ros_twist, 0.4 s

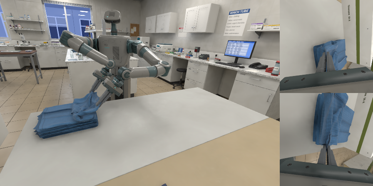R 551 -13 150, 35 -49 -80, 46 -65 60, 5. L 730 131 148, 39 -55 -73, 43 -60 68, 5. Base. Camera 1440 510 555, -91 -15 -38, -18 98 4

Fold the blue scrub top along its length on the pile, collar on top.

right_twist: {linear: {x: 0.034, y: -0.042, z: 0.029}, angular: {x: 0.19, y: 0.12, z: 0.02}}
right_gripper: {position: 0.004}
left_twist: {linear: {x: 0.043, y: -0.044, z: 0.025}, angular: {x: 0.23, y: 0.16, z: 0.02}}
left_gripper: {position: 0.004}
cmd_vel: {linear: {x: 0.000, y: 0.000}, angular: {z: 0.000}}
